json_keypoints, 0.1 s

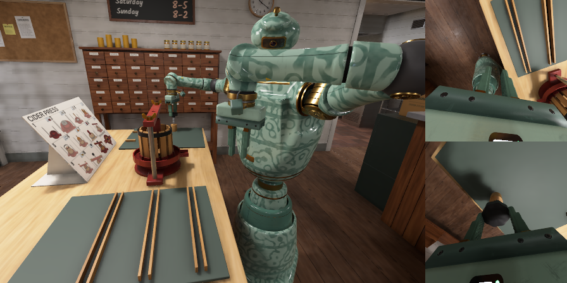R 265 -641 128, 0 0 -100, 74 68 0, 53. L 416 242 228, 0 0 -100, 53 -85 0, 22. Base. Camera 726 628 442, -48 -80 -36, -86 51 2
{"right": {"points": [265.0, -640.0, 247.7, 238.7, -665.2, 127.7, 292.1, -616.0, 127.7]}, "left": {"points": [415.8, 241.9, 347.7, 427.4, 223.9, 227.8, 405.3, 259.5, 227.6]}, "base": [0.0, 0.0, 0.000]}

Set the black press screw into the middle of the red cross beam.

{"right": {"points": [271.7, -621.5, 294.2, 251.8, -645.9, 174.3, 292.5, -598.0, 174.2]}, "left": {"points": [415.8, 242.0, 347.6, 427.5, 224.1, 227.7, 405.3, 259.6, 227.6]}}
